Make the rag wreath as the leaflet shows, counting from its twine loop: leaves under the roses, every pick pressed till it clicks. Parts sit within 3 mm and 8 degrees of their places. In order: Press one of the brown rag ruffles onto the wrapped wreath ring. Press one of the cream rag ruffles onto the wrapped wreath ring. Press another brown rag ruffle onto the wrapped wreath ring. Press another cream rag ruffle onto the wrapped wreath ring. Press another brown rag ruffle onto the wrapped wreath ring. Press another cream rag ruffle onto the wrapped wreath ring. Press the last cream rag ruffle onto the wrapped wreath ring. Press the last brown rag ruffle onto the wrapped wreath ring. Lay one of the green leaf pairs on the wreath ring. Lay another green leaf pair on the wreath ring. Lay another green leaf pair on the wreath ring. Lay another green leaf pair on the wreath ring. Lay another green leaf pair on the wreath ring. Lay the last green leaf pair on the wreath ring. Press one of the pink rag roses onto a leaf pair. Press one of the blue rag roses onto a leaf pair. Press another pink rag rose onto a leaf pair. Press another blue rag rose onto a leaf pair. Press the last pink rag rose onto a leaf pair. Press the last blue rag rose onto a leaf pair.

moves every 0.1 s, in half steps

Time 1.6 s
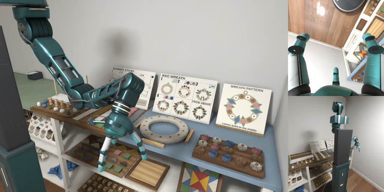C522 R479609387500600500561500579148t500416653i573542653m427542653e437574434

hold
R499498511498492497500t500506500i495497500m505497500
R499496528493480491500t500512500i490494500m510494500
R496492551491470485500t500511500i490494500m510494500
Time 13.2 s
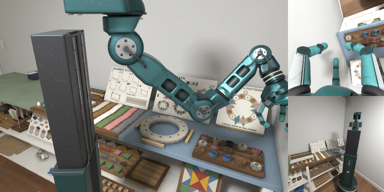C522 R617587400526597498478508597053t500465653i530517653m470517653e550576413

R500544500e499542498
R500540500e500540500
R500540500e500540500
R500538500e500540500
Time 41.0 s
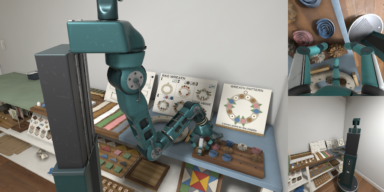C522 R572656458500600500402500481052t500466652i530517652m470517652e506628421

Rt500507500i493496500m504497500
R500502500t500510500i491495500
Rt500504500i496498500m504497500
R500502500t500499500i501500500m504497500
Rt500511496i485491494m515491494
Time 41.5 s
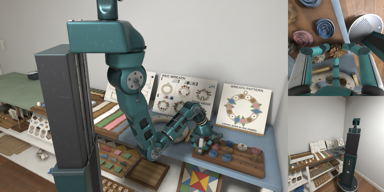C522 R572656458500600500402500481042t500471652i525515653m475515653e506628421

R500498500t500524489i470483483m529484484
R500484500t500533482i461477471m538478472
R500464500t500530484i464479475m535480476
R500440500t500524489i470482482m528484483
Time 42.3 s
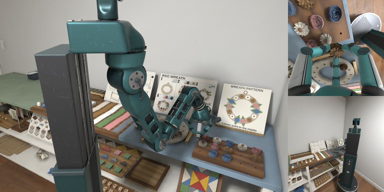C522 R570640470500600500402500478037t500474651i523513652m476514652e513623430

R479496613500496500500
R478504616500496500500
R477506614500496500500
R477504614
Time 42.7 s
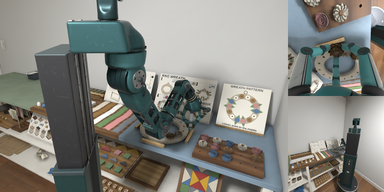C522 R565640495500600499403499475037t500474651i523513652m476514652e514617444

R479504613502496499500
R479506613502496499500
R479506613503496500500
R481504603503496500500
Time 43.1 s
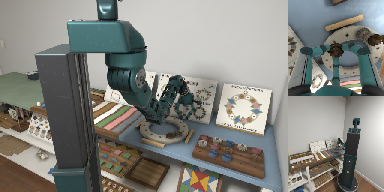C522 R560642519499600499404499473037t500474651i523513652m476514652e514608459

R483504589
R486502567502498499500
R491502545502498499500
R497500522
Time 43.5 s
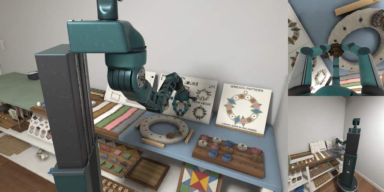C522 R558642533500600499404499471037t500474651i523513652m476514652e514598469

Ri463477472
R500500500i463477472
Ri463477472
Ri463477473
Ri463477473
Ri463477473
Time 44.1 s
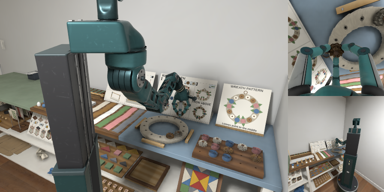C522 R558642533500600500404500471037t500474651i523513652m476514652e514598469

Ri463477473
R502502499i463477473
R506514495i463477473
R510528490i463477473
R510534490i463477473
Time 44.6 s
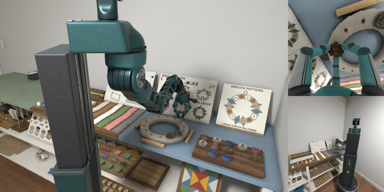C522 R559646532500600500404500471037t500474651i523513652m476514652e514599468

R508532494i463477473
R505530496i463477473
R502526499502500499500i463476473
R499516498i463476473
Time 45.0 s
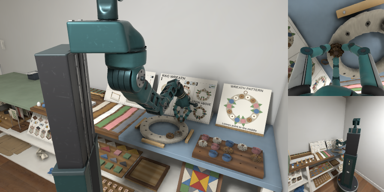C522 R560652531500600500404500471037t500474651i523513652m476514652e514600467

Ri463476473
Ri463476473
Ri463476472
R500502500i463476472
R500514500i463476473
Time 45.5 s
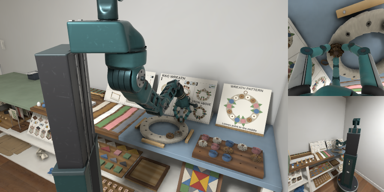C522 R560653531500600500404500471037t500474651i523513652m476514652e514601467

R500524500i464476473
R502526499i464476473
R502528499i463476473
R502530499i464476474
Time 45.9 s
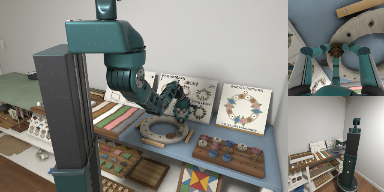C522 R560655531501600501404501471037t500474651i523513651m476514651e514600467

R502532499
hold
R502528499
R502520499
R502508499
